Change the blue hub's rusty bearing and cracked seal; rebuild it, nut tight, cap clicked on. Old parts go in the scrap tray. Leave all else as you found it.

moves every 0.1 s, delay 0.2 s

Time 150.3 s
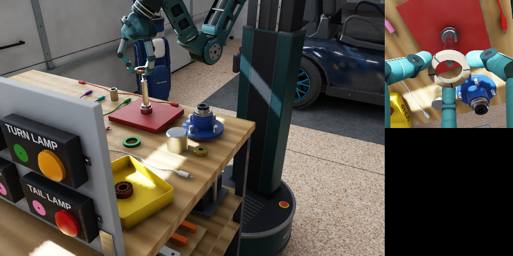C529 R462573477500600500599500514044t500470651i527516651m474515651e511568507

R491504456493491503500
R491507450492490503500i482488492m516490493
R494510448492490503500i482488492
R497512447492490503500i482488492
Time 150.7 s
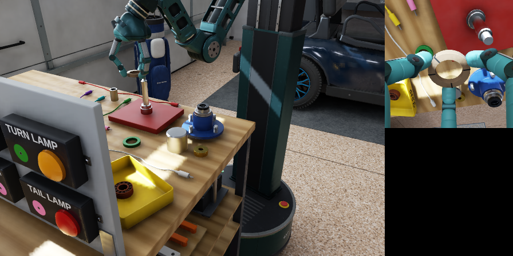C529 R458573462498600492597504524044t500470651i527516651m474515651e509565503

R499512447492491503500i482488492
R501512447492491503500t500514495i482488492
R503513448492491503500i482488492
R505513448492491503500i482488492
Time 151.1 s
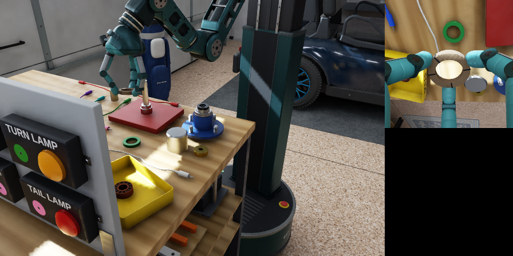C529 R457578439496598482592511537044t500470651i527516651m474515651e510562497

R508514449492491503500i482488492
R510514449492491503500i482488492
R512514449492491503500i482488492
R514514450492492503500i482488492
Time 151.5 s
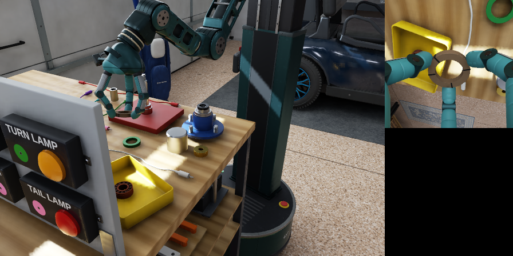C529 R459583417496596471586518547044t500470651i527516651m474515651e512559492

R516516451492492503500i482488492m516490493
R517517452493492503500i482488492m516490493
R518518454493492503500i482487492m516490493
R517518458494493502500i482487492m516490493
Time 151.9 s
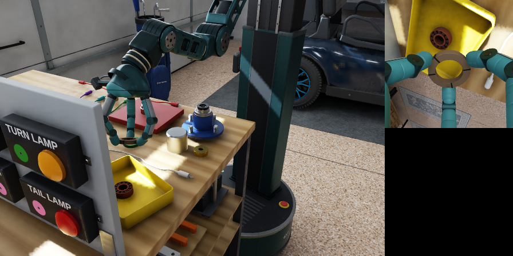C529 R464588399496593462580525554044t500470651i527516651m474515651e514555485

R514519470495495502500i482487492m516490493
R509518482497497501500i482487492m516490493
R504521492498498501500i482487492m516490493
R501521497i482487492m516490493
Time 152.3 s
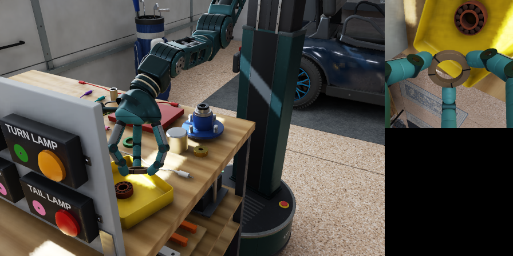C529 R471597381497589455573532560044t500470651i527515651m474515651e515547477

R500520500i482487492m516490493
R500513500t500511496i487490494m512492495
Rt500504499i495497499m504497499
R500502500t500499500i501500500m499500500
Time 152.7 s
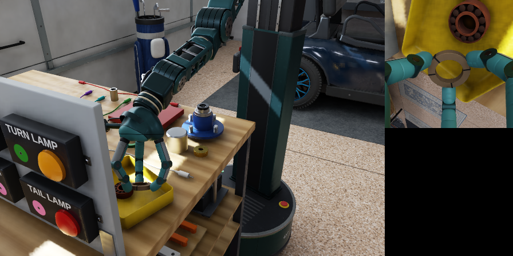C529 R472605379497589454572534560044t500470651i527515651m474515651e515542474

Rt500499500
Rt500498500i501501500m499501500
Rt500498500i501501500m498501500
hold
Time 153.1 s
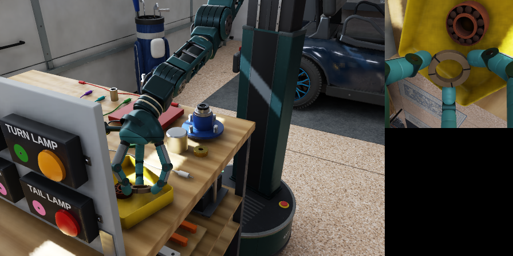C529 R472606379497589454572534560048t500468652i529517652m473516651e514541473

hold
Rt500499500i501501500m498501500
Rt500498500
Rm498501501
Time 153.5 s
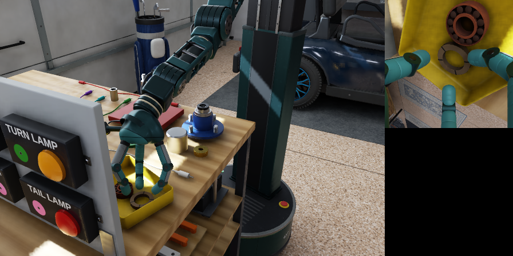C529 R472606379497589454572534560051t500466652i530517652m471517652e514541473

Rt500499501
hold
R500498500i501501500
R500489500
R500480501t500497500i503501501m498501500
R500476502
R499479506501502499500i502501500m498501500
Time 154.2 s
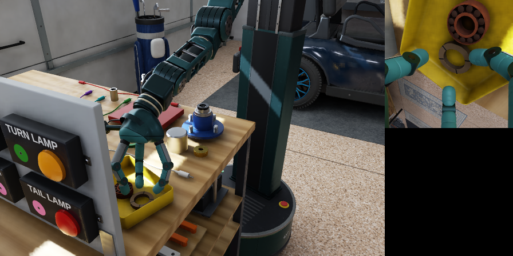C529 R472606379497589454572534560055t500464653i531518652m469518652e515542474

R496486516504505498500
R492493527506509497500
R490500536508512497500
R488504542510513496500
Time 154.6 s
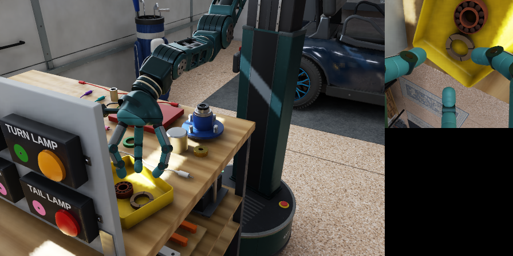C529 R472597381497589455574532559060t500461653i533519653m467519653e516548477

R488506544511514496500
R488507544511514496500
R488509544511514496500
R487510544511514496500
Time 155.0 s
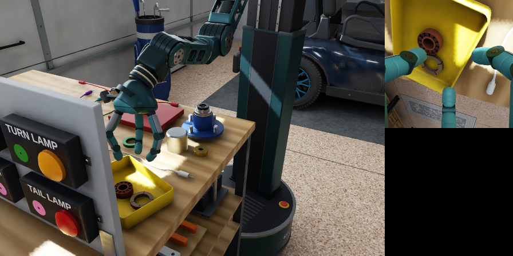C529 R467597400495595468586520547061t500461653i534519652m467519653e516555483

R487510544511514496500
R487510544511514496500
R489510541510513496500
R489510539509512496500
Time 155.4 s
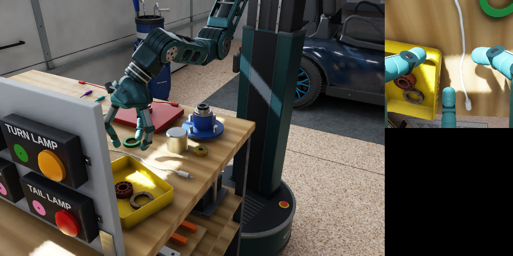C529 R462601419496599484595509530061t500461653i534519652m467519653e515559488

R492508530508510497500
R494505521506507498500
R497503510
R499501504501501500500
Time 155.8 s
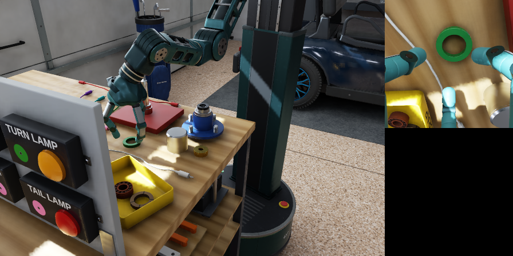C529 R457605435500600497599501513061t500461653i534519652m467519653e513560492

R500500500
hold
R500500499500499500500
R500500500500496500500
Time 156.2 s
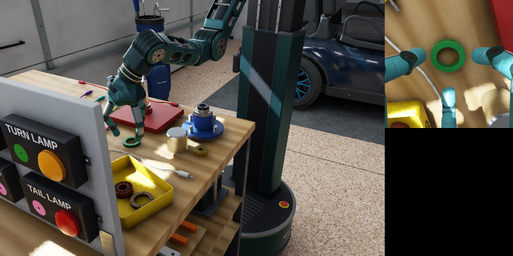C529 R457606438500600500599500510061t500461653i534519652m467519653e513560492

R499500500500492500500
R499500501500488500500
R500500501500486500500
R500500501500484501500
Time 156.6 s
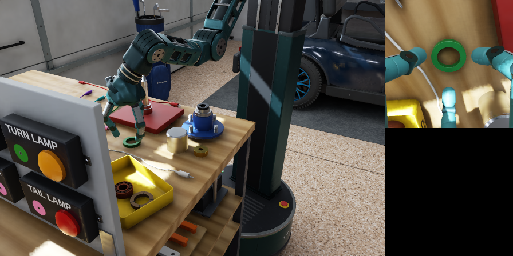C529 R456606438500600500598500518061t500461653i534519652m467519653e513561493

R499500500500483500500
R499500500500485500500
R499502500500488500500
R500510500499492500500
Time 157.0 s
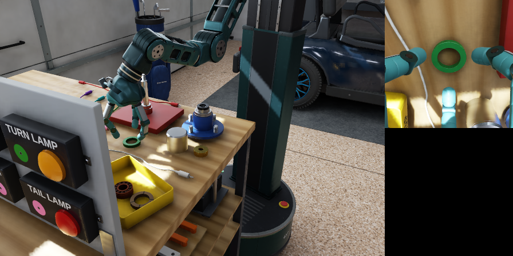C529 R456606438500600500592500538061t500461653i534519652m467519653e513562495

R500517501499496500500
R500517501
R500513500
R500507500500500500500
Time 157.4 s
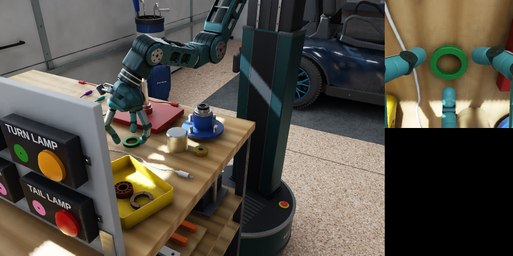C529 R456610438500600500587500550061t500461653i534519652m467519653e513564497

R501503500
hold
Rt500504499i498499500m502499500
Rt500506499i493496500m507496500
Rt500505500i491495500m508495500
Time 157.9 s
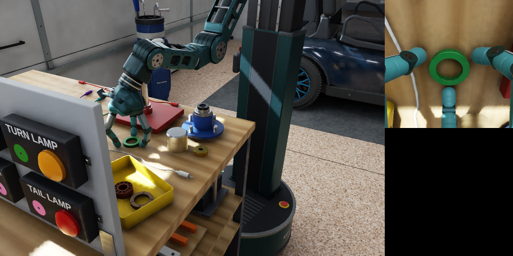C529 R456613438500600500587500550061t500461653i534519652m467519652e513564498

Rt500504500i496498500m504498500
Rt500504500i496498500m504498500
Rt500502500i499500500m501500500
Rt500502499i496497499m504498499
hold
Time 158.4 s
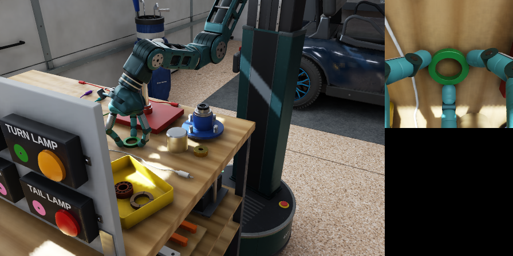C529 R456613438500600500587500550048t500468652i528516652m472516652e513564498

Rt500503500i495497499m505497499
Rt500503500
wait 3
R500497500e500495500
R500489500e500486500
R499479500e500479500
R500474500e500477500
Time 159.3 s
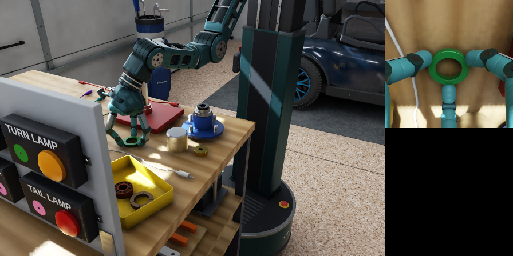C529 R456612438500600500587500550046t500469653i527516652m473516652e513564498

R500474501e500478500
R501477500e500478500
R500484500e500479500
R500493500
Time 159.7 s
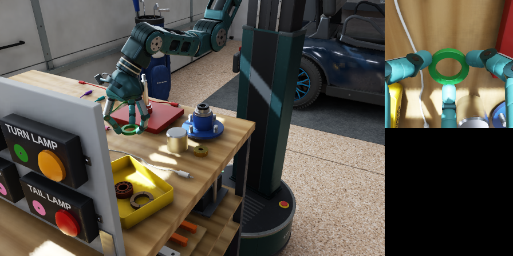C529 R456601438500600500587500550046t500469653i527516652m473516652e513555498

hold
hold
hold
hold
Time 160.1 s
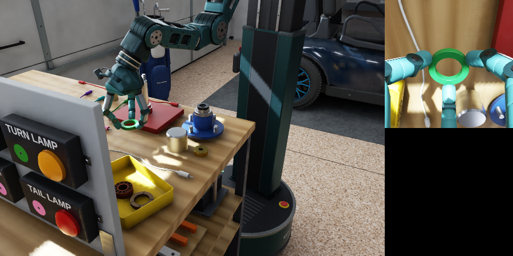C529 R456599438500600500587500550046t500469653i527516652m473516652e513549498

R500492503500501500500
R501485507500503500500
R502480513500505500500
R503478517500507500500
R503476521500509500500
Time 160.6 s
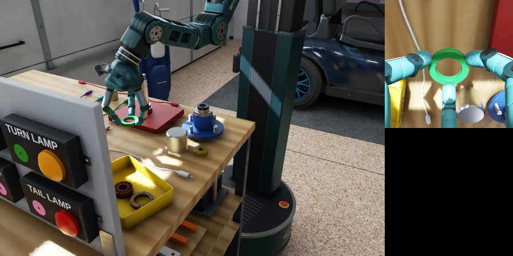C529 R456595440500600500588500548046t500469653i527516652m473516652e513550498

R503476524501511499500
R504477525501511499500
R503477526501512500500
R504478527500512500500
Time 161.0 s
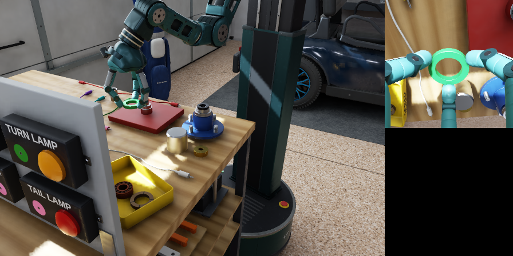C529 R458586448500600500593500537046t500469653i527516652m473516652e515552501

R504479528500512500500
R504481528501512499500
R504482529501513499500
R504485529501513500500
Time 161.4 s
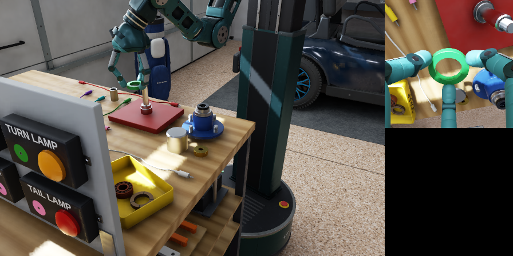C529 R459576460499600499598501520046t500469653i527516652m473516652e515554505

R504489528501512500500
R503496525501511499500
R503502521500509499500
R502508513500505500500
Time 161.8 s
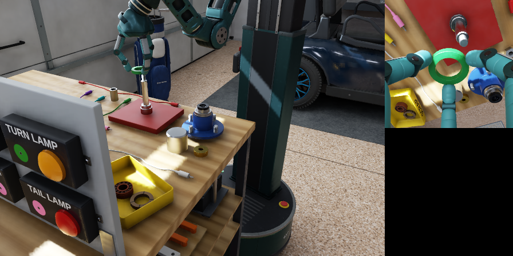C529 R461570472500600500600500502046t500469653i527516652m473516652e515555507

R501510506501502500500
R500507501501501500500
hold
hold
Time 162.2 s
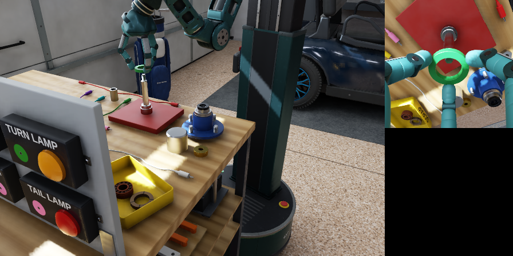C529 R462572478500600500600500493046t500469653i527516652m473516652e517557511

hold
R500507500
R500515500
R500522500
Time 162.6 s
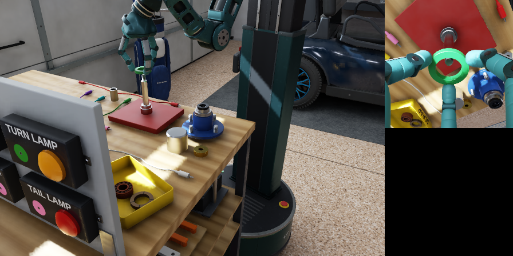C529 R462573478500600500600500492046t500469653i527516652m473516652e517557511

R501526500
R501528500
R500528500
R500527500
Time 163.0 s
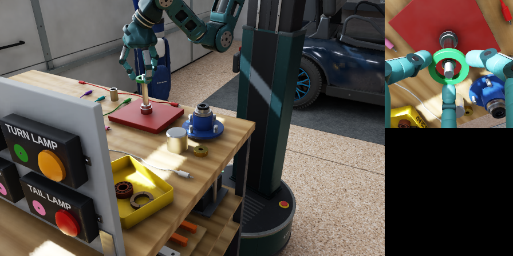C529 R462581478500600500600500492046t500469653i527516652m473516652e520560514

R500527501
R500523500
R500518500
R500512500
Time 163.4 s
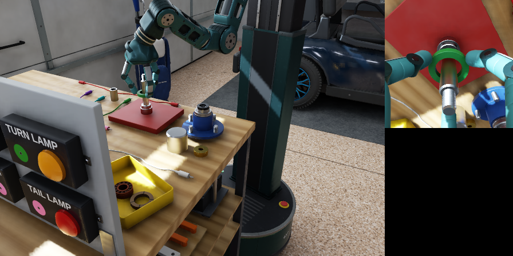C529 R462593478500600500600500492046t500469653i527516652m473516652e524562518

R500510500
R500508500
R500507500
R500504500
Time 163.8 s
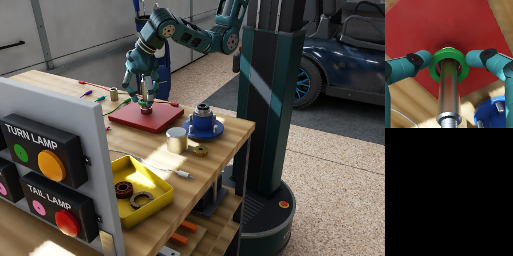C529 R462599478500600500600500492046t500469653i527516652m473516652e525563519

hold
hold
Rt500501499i498499499m502499499
R500500500t500499500i499500500m501500500
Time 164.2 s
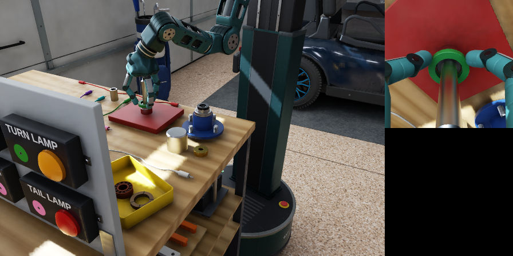C529 R462601478500600500600500492046t500469653i527516652m473516652e526563519

Ri501500500m499500500
R500499500t500498500i502501500m498501500
R500497501t500498500i502501500m498501500
R500495501t500497500i503501500m497501500
R499493501t500497500
R499492500m498501500
R500495500
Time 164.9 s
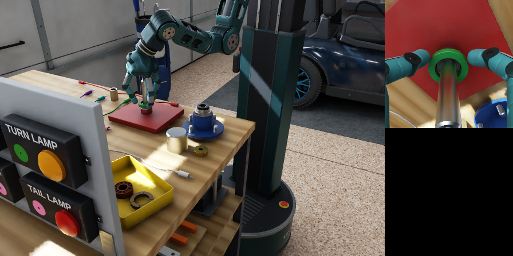C529 R462600478500600500600500492052t500466653i530517653m470517653e526563519

hold
hold
Rt500503500i497498500m503498500
Rt500509500i492496500m508496500
Rt500512500i489494500m511494500
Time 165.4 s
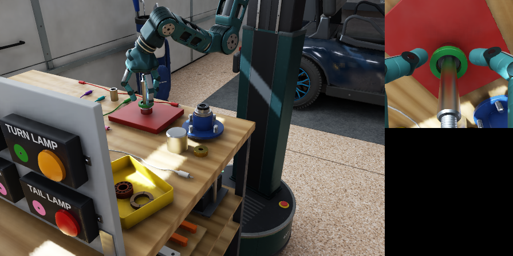C529 R462598478500600500600500492056t500463653i531518653m469518653e525563519

Ri493496500m507496500
Rt500501499i498499499m502499499
Rt500502500i498499500m502499500
Ri498499500m502499500
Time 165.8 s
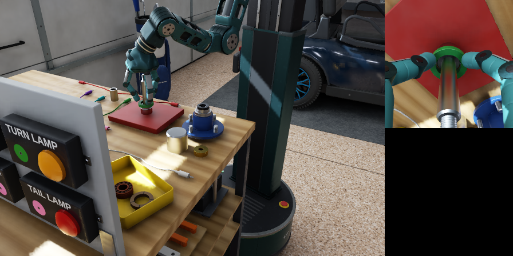C529 R462598478500600500600500492034t500475653i522513653m478513653e525563519

Rt500502500i498499500m502499500
Rt500502500i498499500m502499500
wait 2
Rt500501500i498499500m502499500
Ri498499499m502499499
R500503500i499500500m501500500
R500507500
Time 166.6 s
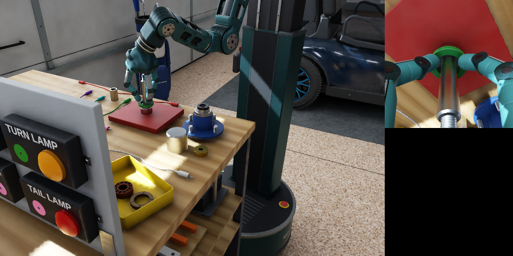C529 R462598478500600500600500492028t500478652i519511652m481511653e525563519

R500509500
R500511500
R500512500i501501500
R501514500i501501501
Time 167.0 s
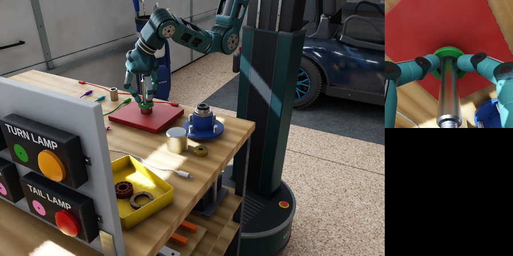C529 R462599478500600500600500492025t500479652i518510652m482510652e526563519

hold
R501510500m499501501
Rt500500501
hold
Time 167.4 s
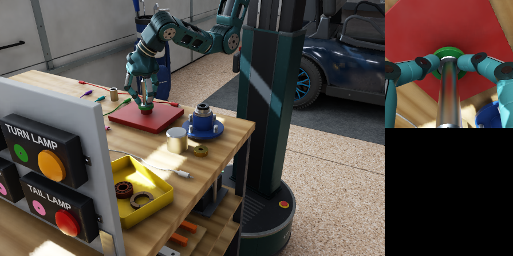C529 R462601478499600500600501492025t500479652i518510652m482510652e526563519

R501508500t500496501i505503502m495503502
R501498500t500494501i507504502m493504502
R501484500t500493501i508505502m492505502
R499467500
R500457500t500500499i500500499m500500499
R500454500i498499499
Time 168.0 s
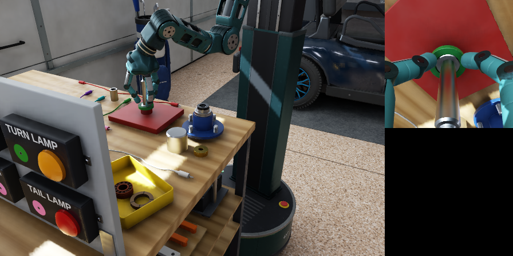C529 R462598478500600500600500492037t500474653i523513653m477513653e525563519

R500455500t500499500i500500499m500500499
R498464500t500492500i506503500m494503500
R494477501t500491500i508504500m492504500
R483493503t500493500
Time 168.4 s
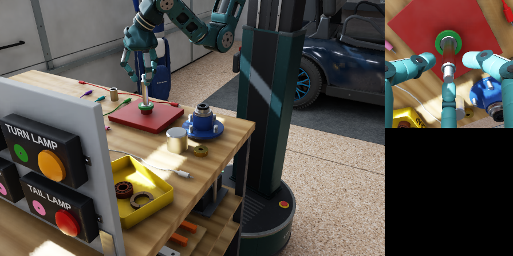C529 R462580478500600500600500492038t500473652i524514653m476514653e520559514

R472507505
R462519507500499500500
R455525508
R453529509
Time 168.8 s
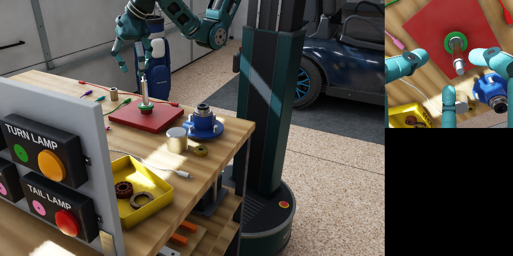C529 R455575479500600500600500492055t500464653i531518653m469518653e514556512

R454531509
R454532508499499501500
R454531508
R456530508
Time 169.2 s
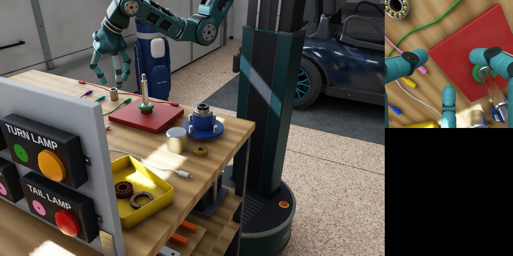C529 R436587483501600501600499493056t500464653i531518653m469518653e506553514

R459529507
R468524506
R478517504
R489508501
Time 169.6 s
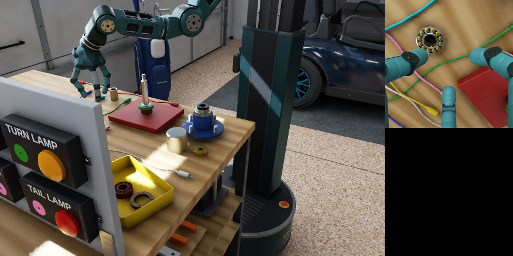C529 R418600487501600500600499494056t500464653i531518653m469518653e494545514

R497502500500499501500
hold
hold
R500500499500504501500
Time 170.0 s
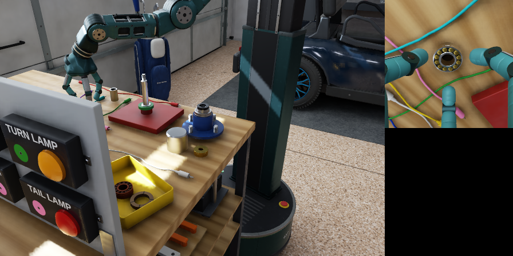C529 R412604488501600500600499495056t500464653i531518653m469518653e489540513

R500500498500509500500
R500500498500512500500
R499502499500513500500
R500510499500510500500
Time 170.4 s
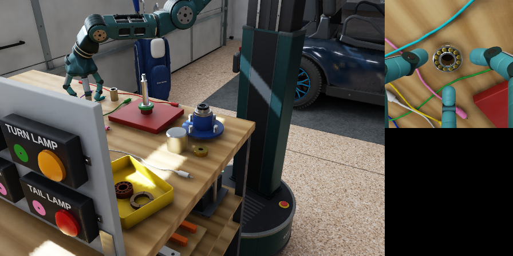C529 R412604487500600500599500489056t500464653i531518653m469518653e489540513

R500517499500506500500
R500519500
R500515500t500503500i497498500m503498500
R500509500t500509500i492495500m508496500
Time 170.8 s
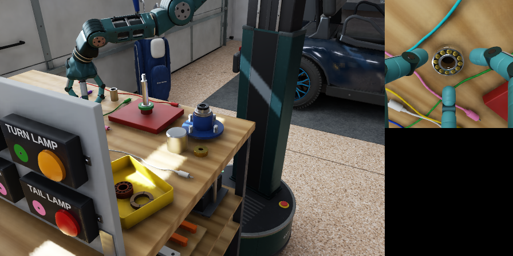C529 R412607487500600500597500475056t500464653i531518653m469518653e487536510

R500504500t500502499i497498499m503498499
Rt500508497i489494496m511494496
Rt500504500i496498500m503498500
Rt500502501i501500501m498501501
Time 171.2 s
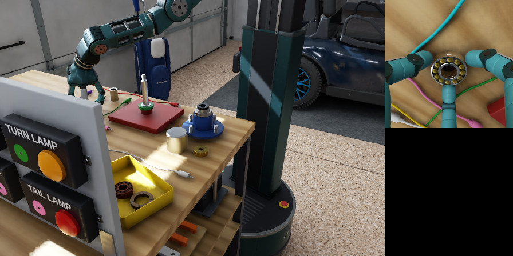C529 R412612487500600500597500474045t500469653i527516653m473516653e485534509

Rt500503499i494497498m506497498
Rt500511495i484491492m517491492
R500499500t500517492i477487487m523487488
R500497500t500516493i478488488m521488489
